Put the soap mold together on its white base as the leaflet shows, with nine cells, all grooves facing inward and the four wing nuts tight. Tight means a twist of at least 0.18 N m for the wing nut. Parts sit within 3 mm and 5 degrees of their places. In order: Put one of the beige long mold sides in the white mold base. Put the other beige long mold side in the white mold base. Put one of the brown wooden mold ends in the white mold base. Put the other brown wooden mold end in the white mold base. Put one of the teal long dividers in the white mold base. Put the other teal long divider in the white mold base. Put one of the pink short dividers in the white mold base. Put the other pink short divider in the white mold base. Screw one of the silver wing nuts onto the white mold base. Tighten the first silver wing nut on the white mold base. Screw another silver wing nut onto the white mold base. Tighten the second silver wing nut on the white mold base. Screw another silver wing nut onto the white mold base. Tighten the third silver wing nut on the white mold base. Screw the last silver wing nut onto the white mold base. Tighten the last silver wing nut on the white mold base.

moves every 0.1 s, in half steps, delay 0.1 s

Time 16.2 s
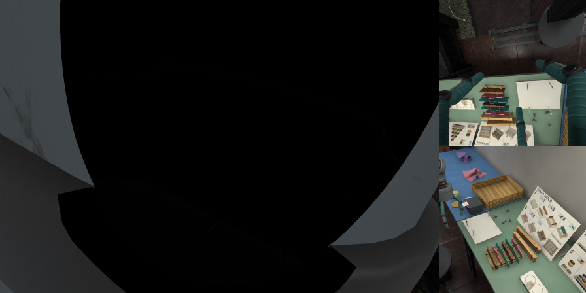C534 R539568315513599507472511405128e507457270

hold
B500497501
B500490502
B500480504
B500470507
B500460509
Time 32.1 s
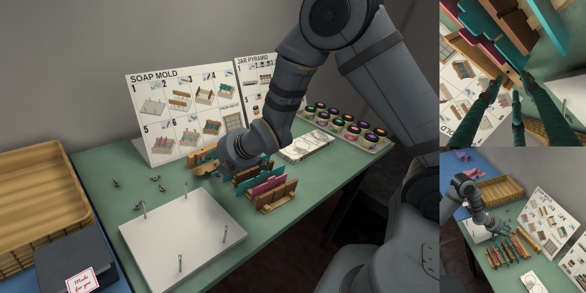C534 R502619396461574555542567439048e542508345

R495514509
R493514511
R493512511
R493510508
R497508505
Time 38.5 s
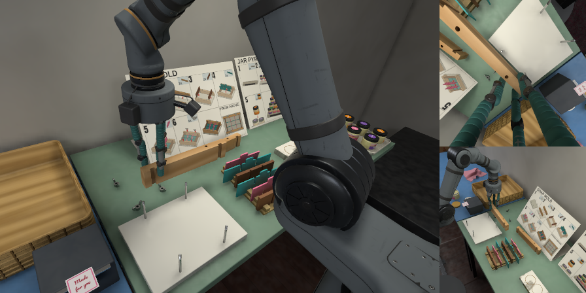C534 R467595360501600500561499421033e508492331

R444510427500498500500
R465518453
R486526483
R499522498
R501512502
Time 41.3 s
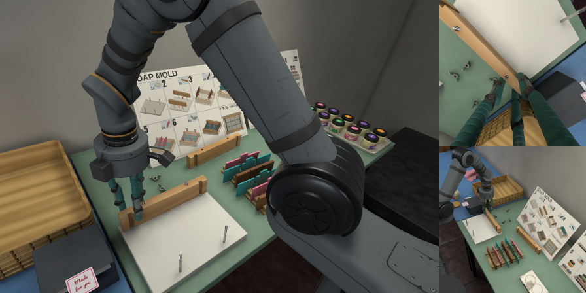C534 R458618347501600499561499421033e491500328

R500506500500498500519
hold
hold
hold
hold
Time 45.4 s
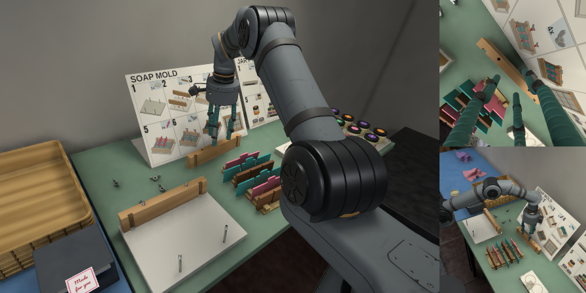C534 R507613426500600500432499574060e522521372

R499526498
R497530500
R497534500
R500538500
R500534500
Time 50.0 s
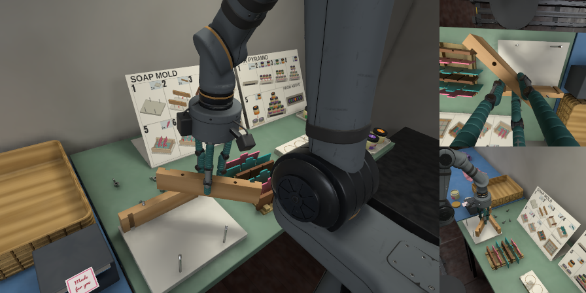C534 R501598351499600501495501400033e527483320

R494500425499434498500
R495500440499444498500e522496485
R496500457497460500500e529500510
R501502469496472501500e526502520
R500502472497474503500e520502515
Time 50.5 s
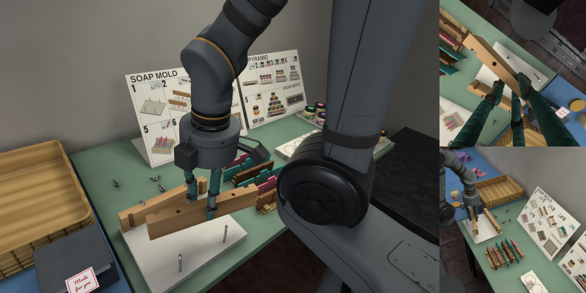C534 R500599335500600501545501411033e533481313

R497502471498474501500e513500510
R496504473500476500500e506502508
R498514481498484501500e497504512
R500524490497494500500e485508517
R500524497e483508517
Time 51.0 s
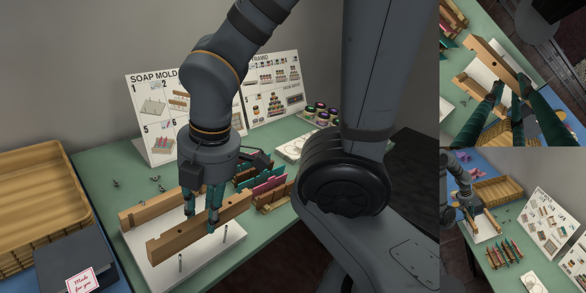C534 R499601328499600501562501422033e535481315

R500516500e490506510
R500506500e498502507
Re501502504
hold
hold
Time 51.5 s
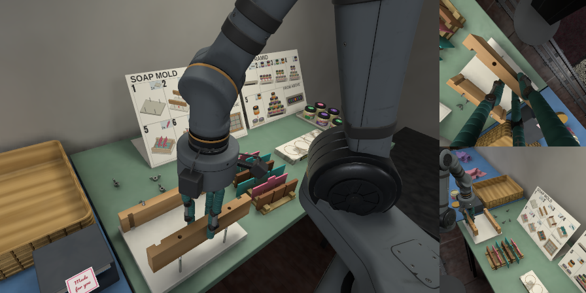C534 R499604328500600500562500422033e532483318

hold
R500504500
R500510500
R500512500
R500510500e496506508
R502510499e499506508
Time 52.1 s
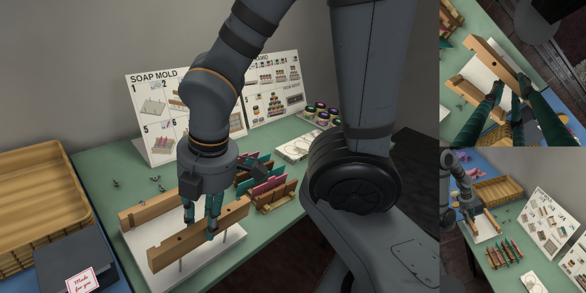C534 R499606328500600500562500422033e531483319

R503508500e497506505
R500504500e500502503
hold
hold
hold
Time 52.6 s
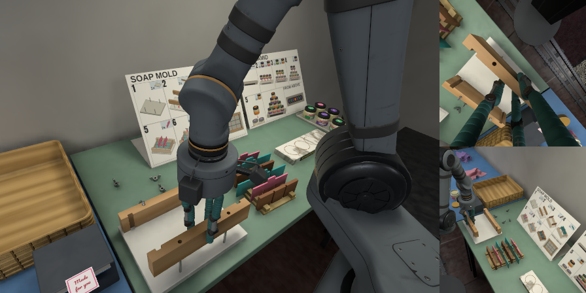C534 R499608328500600500562500422033e530485320

R500522500
R500546500e462524513
R500556500e458532515
R500550500e469532512
R502538499
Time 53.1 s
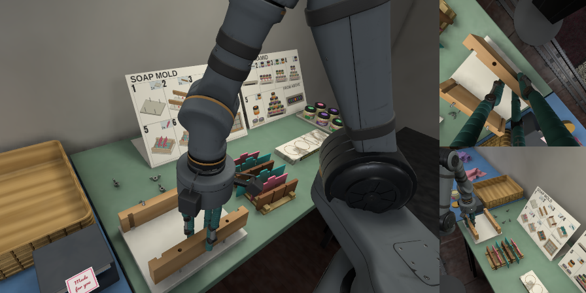C534 R499616328501600500562500422033e523489322

R502526499
R500510500
R500504500500500500519e506506501
hold
hold
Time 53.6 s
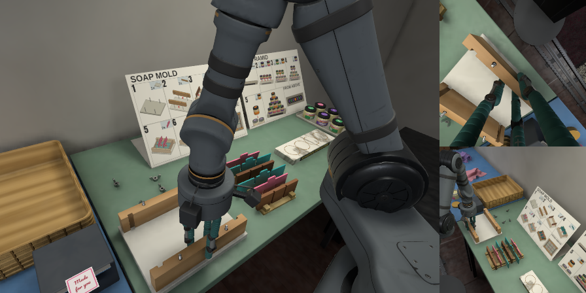C534 R499622328500600500562500422034e520493324

hold
R500500500
hold
hold
hold
R500482500
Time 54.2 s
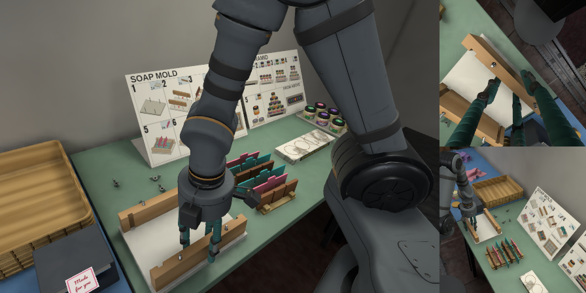C534 R499622328500600500562500422052e520494324

R500462500e541480493
R500444500e564476490
R503436503500500500479e569474491
R515436516
R531446529500502500500
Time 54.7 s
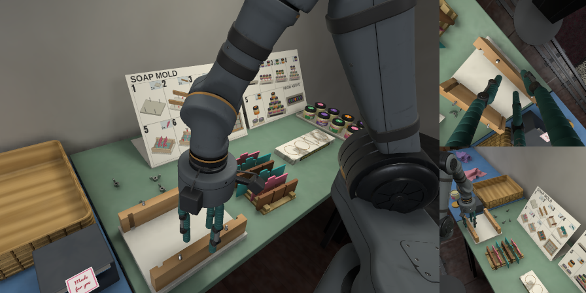C534 R500611328500600500562500422051e531489322

R552468548
R568490563499504498500
R576500570
R575500571502504499500
R576500570
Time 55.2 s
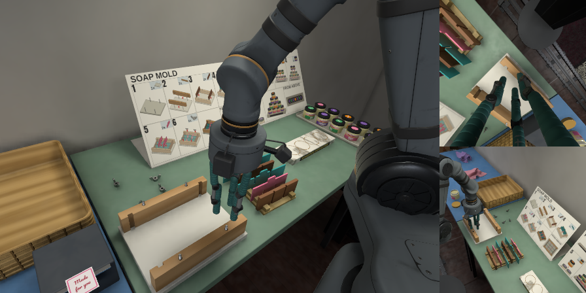C534 R514604341500600499560500420031e548485325

R576500570502504499500
R575502571
R573502569502504499500
R573500569502504499500
R573500569502504499500
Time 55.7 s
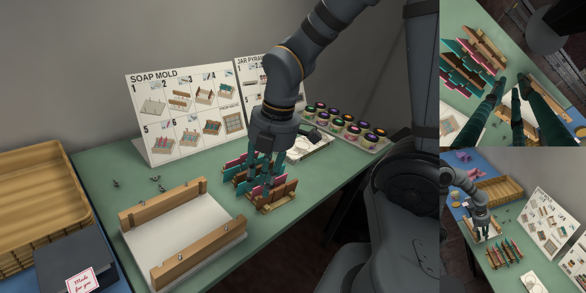C534 R536604361499600499557500418031e562486333

R571508566
R563516560502502499500
R539524536
R513528513
R498522501
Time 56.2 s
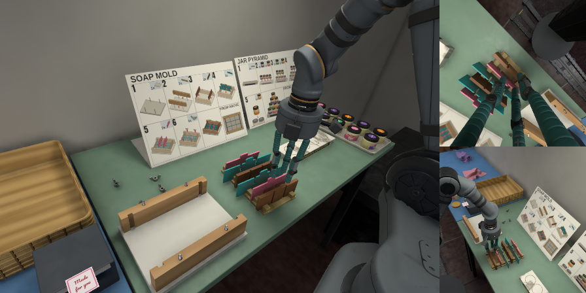C534 R551607375499600499556500417031e567489340

R497512500
R500506500
hold
hold
hold
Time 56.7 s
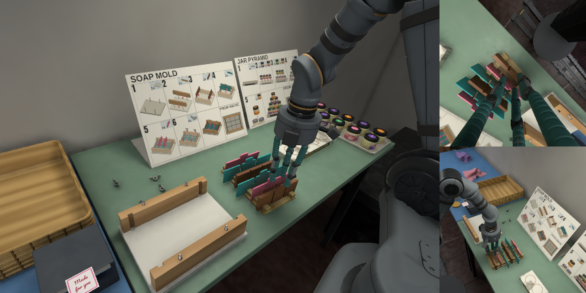C534 R551610375500600500556500417031e566490343

hold
R500508500
R500516500
R500524500
R500528500
R500532500
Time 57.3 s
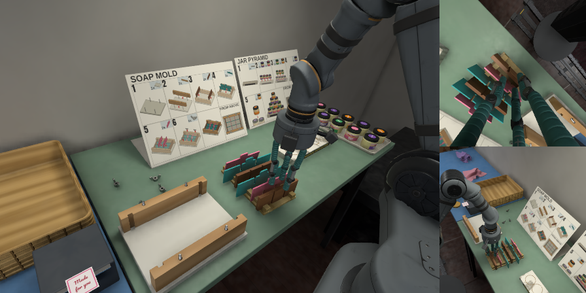C534 R551614375500600500556500417031e565492345

R500532500
R500530500
R500524500
R500514500
hold
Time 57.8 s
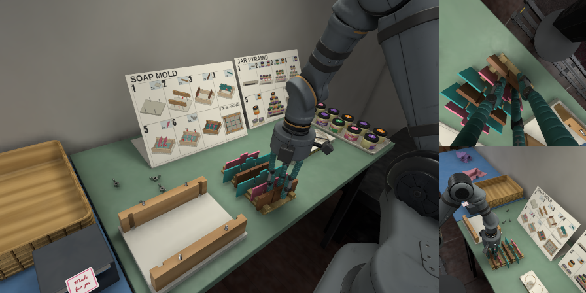C534 R551622375500600500556500417031e562496350

hold
R500500500501500502469
R500500500
hold
hold
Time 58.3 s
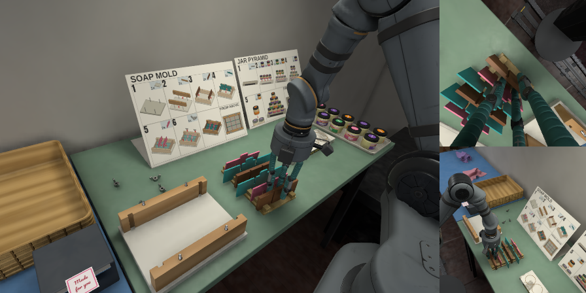C534 R551622375499600501556501417031e562496350

hold
hold
hold
hold
hold
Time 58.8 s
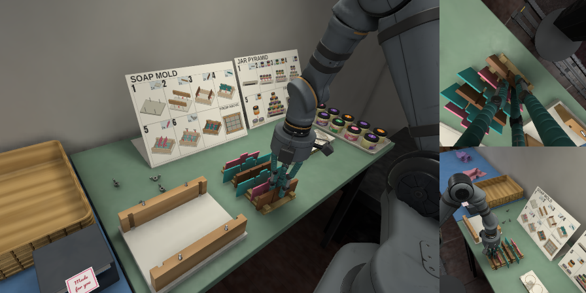C534 R551622375499600501556501417017e562496350

hold
hold
hold
R500484500
R500468500
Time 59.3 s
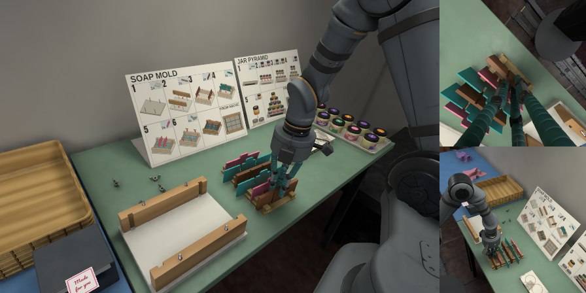C534 R551622375499600500556501417016e562496350

R500454500
R500448500
R498444501
R497442500499502498500
R490438498499510498500
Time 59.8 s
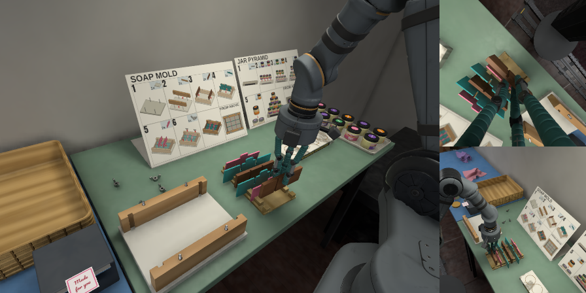C534 R551607375499600501555501417016e567488340

R478438492499522498500
R456460484499542498500
R436486474500562500500e472496487
R425500470500572500500e464500493
R425502470498576501500
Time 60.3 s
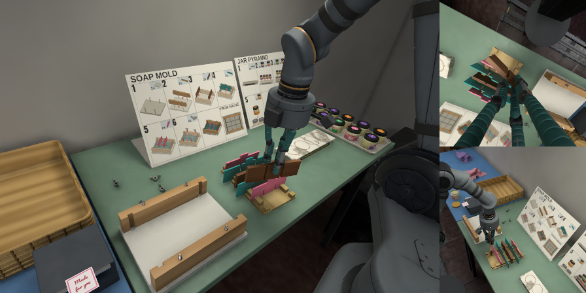C534 R540598371500600501522501402016e564485334

R425500470500574503500
R425500470500574503500
R425500470500574503500
R428500471498574501500
R428500471498574501500
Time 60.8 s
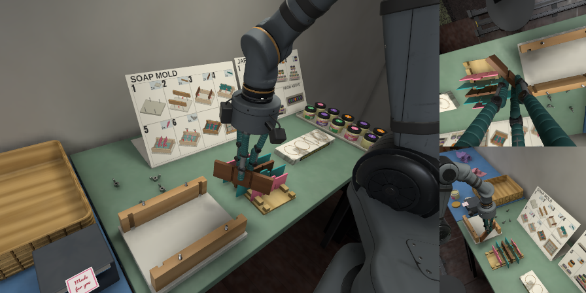C534 R520598363500600501455500411016e552485332

R430504474501570502500
R452512482501548502500
R477520490500522503500
R495518497498508501500
R501512502
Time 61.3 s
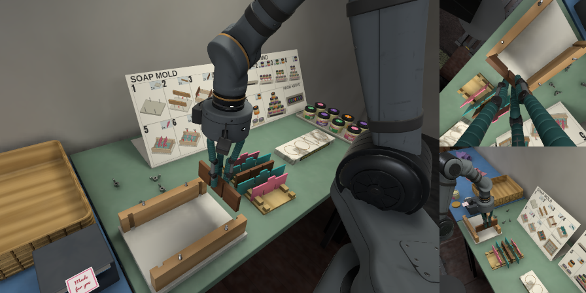C534 R507601358499600501421500438016e541486332

hold
R500502500
hold
hold
hold
R502510499
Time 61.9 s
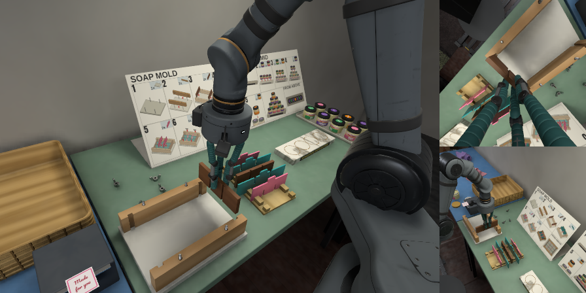C534 R507603358499600500421500439016e540487333

R502518499
R502520499
R500516500
R500512500
R500512500
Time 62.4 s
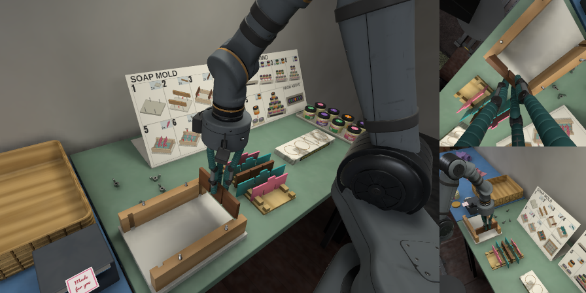C534 R508607358500600500421500439016e538488335

R500510500
R500510500
hold
hold
hold
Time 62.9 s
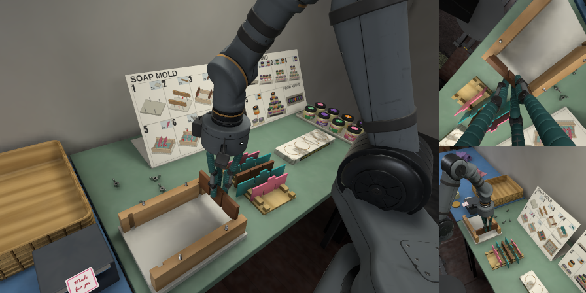C534 R508609358499600500421500439016e536489336

R500520500
R500538500
R500546500
R500542500500500503500
R500530500
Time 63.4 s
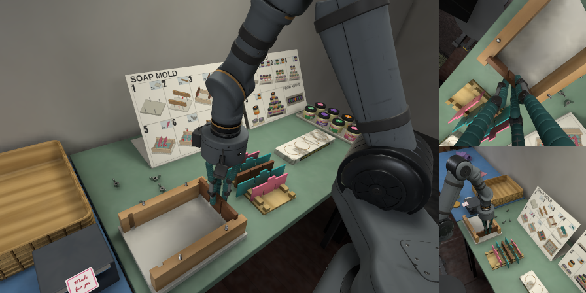C534 R508617358500600500421500439016e532492339

R500518500
hold
R500504500500500500514
hold
hold
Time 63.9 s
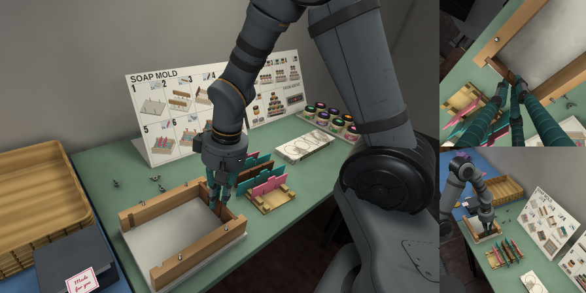C534 R508620358499600500421499438018e530494341

hold
hold
hold
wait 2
R500484500
R500468500
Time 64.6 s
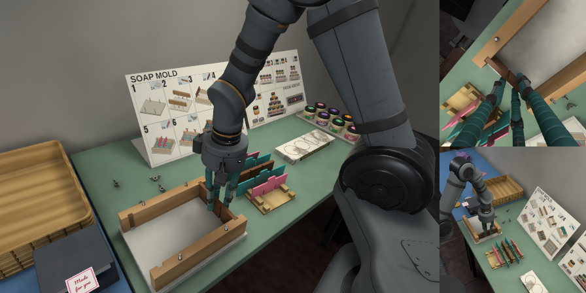C534 R508620358498600500421499438031e530495341

R500452500
R503444503502496499500
R513450520502478499500
R528460539499458498500
R545478559499436498500
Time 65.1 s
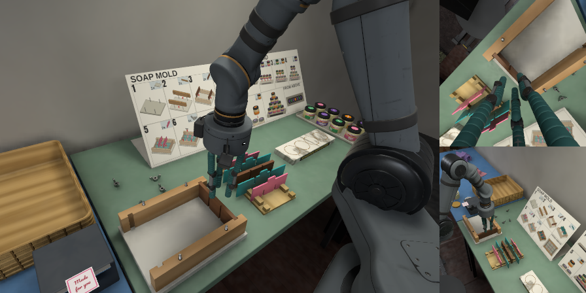C534 R509608360499600501425500433031e538489336

R553494573500420500500
R557500577500414500500
R558500579502412499500
R558500579502412499500
R558502576502412499500
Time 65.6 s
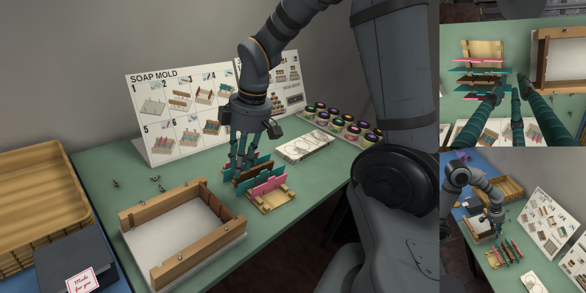C534 R523605378499600500487499401031e548491344

R557504575502412499500
R552506568503418500500
R533516545503448500500
R513524520
R501522504
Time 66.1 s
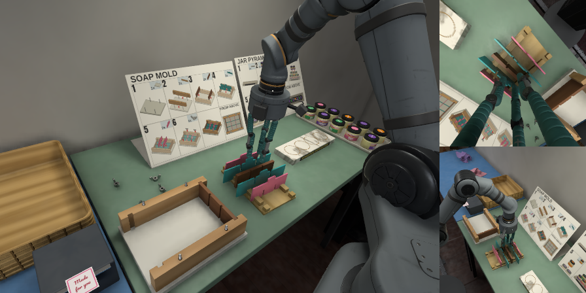C534 R537607396499600500554500416031e556496354

R497512500502500499500
R499506498
hold
hold
hold
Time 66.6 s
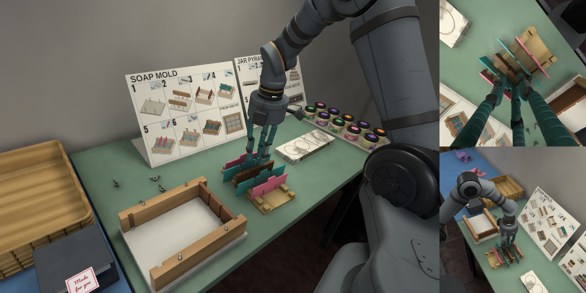C534 R537610397500600500556500417031e555498356

hold
R502508499
R502516499
R500522500
R498526501e500518510
R500532500
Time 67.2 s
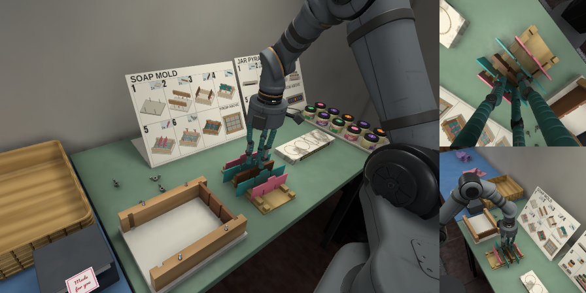C534 R537614396500600500556500417031e554499357

R502534499
R500532500
R500526500
hold
R502504499
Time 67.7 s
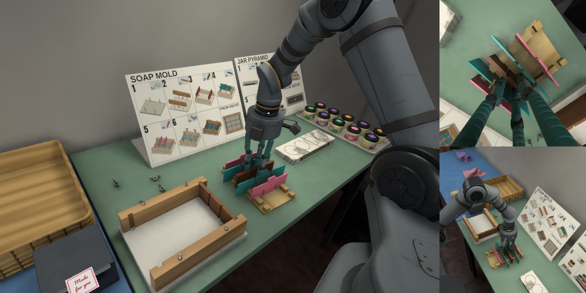C534 R537622396500600500556500417031e553504361

R500500500
R500500500500500500469
hold
hold
hold
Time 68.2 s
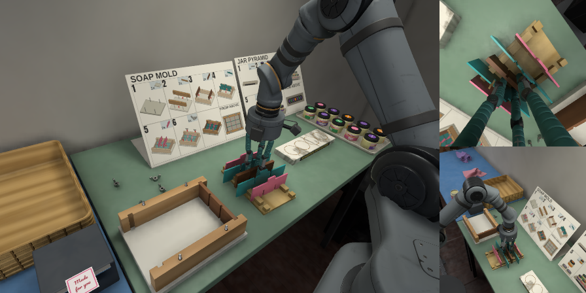C534 R537622396500600500556500417024e553504361

hold
hold
hold
hold
hold
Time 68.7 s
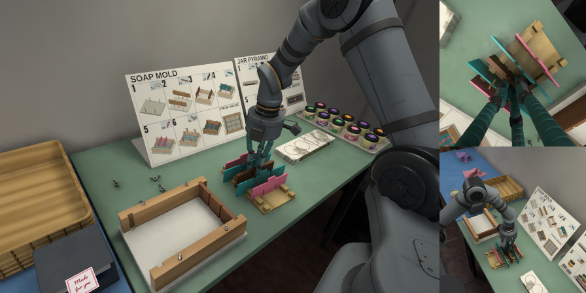C534 R537622396500600500556500417017e553504361

hold
R500486500
R498468501
R500454500
R500446500
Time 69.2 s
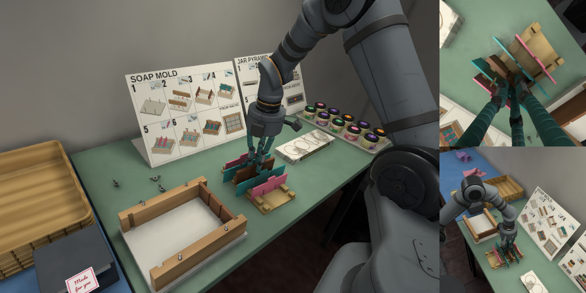C534 R537618397500600501555501417016e554503359

R500442500
R497438500
R490430490499494498500
R477428478499484498500
R455452454500468500500
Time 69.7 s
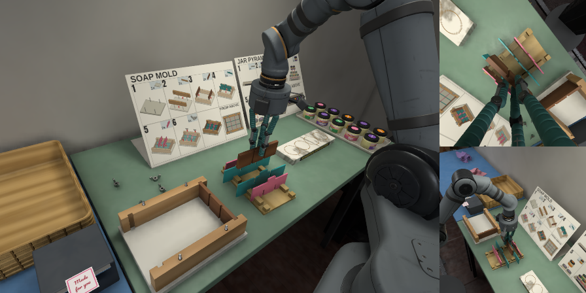C534 R535600395500600501558501419016e556495352

R432484431500454500500
R422500422499448498500
R421502420499446498500
R425500422497448500500
R425500422498448501500
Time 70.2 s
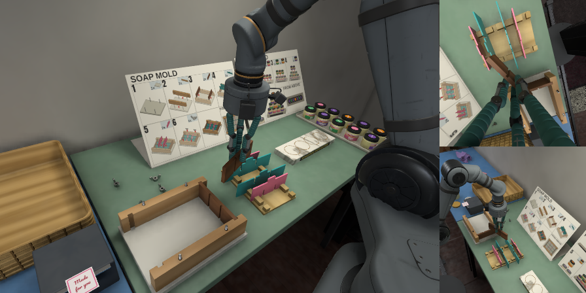C534 R517597377500600501587500451016e549489341

R423500420498446501500
R423500420498448501500
R422500422498448501500
R422500422497446500500
R423500420499446498500
